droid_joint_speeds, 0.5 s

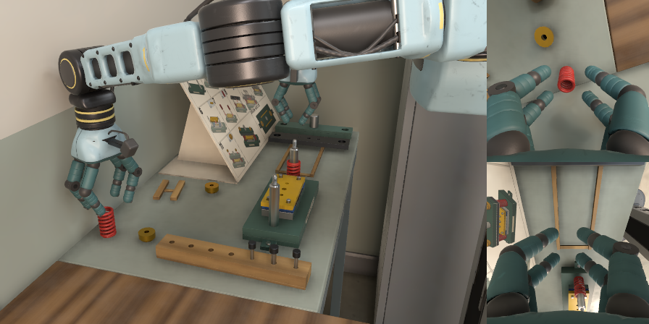R joints 85 58 -96 130 -99 83 72, 360 -172 936, 0 0 -100, -100 -1 0, 20, tips 18 -18 131, 19 18 131, -19 18 131, -19 -19 131. L joints 85 32 -100 57 -86 77 93, 598 251 900, 0 0 -100, 38 92 0, 39, tips 19 28 131, 19 -27 131, -19 -27 131, -19 27 131. Torso joints 727. Base. Camera 166 850 1273, 28 -87 -40, -95 -30 -1

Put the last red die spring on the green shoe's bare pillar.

[0.00, 0.00, 0.00, 0.00, 0.00, 0.00, 0.00, 0.82, 0.000, 0.000, 0.000, 0.000, 0.000, 0.000, 0.000, 0.000, 0.000, 0.000, 0.000, 0.000, -0.05, -0.01, -0.01, -0.01, -0.02, -0.06, 0.01, 0.65, 0.000, 0.000, 0.000, 0.000, 0.000, 0.000, 0.000, 0.000, 0.000, 0.000, 0.000, 0.000, 0.000, 0.000, 0.000, 0.000]
